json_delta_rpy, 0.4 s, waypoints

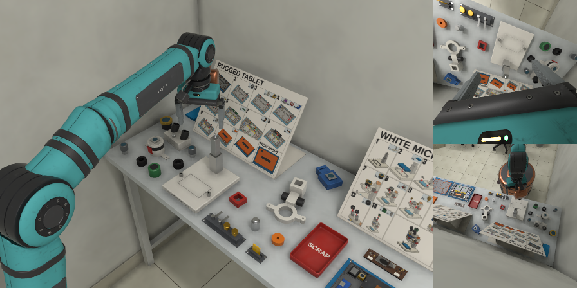R 719 243 286, 0 -1 -100, -61 80 -1, 110. Base. Camera 177 -508 934, 49 61 -62, 77 -64 -3

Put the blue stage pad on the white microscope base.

{"arm": {"position": {"x": 16.2, "y": 150.4, "z": 4.3}, "rotation": {"roll": 0.7, "pitch": -0.1, "yaw": 30.1}}, "base": {"forward": 0.0, "left": 0.1, "turn_left": 0.0}}
